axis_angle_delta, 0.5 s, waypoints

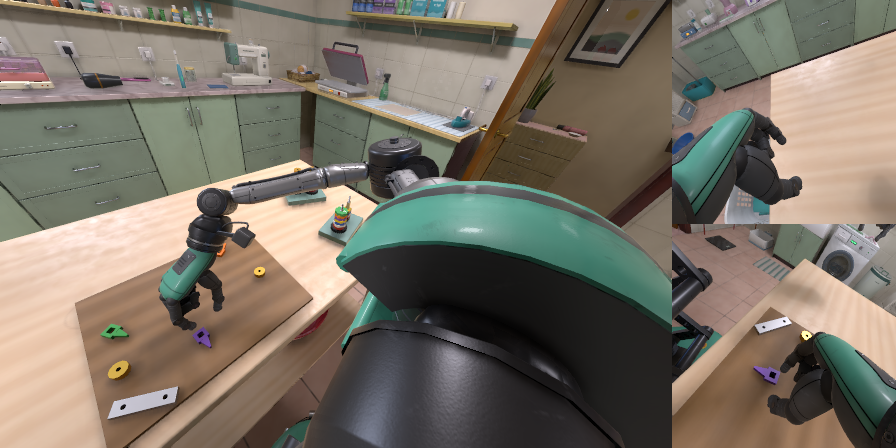R 391 -171 854, -21 3 -98, 17 99 0, 21, tips 15 22 124, 15 71 125, 6 44 74, -10 40 66, -21 39 60. L 550 303 1000, 0 -26 -97, -100 0 0, 31, tips 15 -15 124, 15 -79 125, 6 -44 74, -10 -40 66, -21 -39 60. Base. Head -61 36. Camera 103 -76 1295, 31 -71 -63, -87 -49 12

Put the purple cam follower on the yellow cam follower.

right position: 0.1 1.1 -0.2; rotation: 0.01 -0.15 0.99 1.7; gripper: 2.0; thumb: 0.0 0.1 0.0; index: 0.0 0.0 0.0; middle: 0.0 0.0 0.0; ring: 0.0 0.0 0.0; little: 0.0 0.0 0.0
left position: -0.1 0.0 0.0; gripper: 3.1; middle: 0.0 0.0 0.0; ring: 0.0 0.0 0.0; little: 0.0 0.0 0.0
base: 0.0 0.0 0.0
head: 0.2 0.0
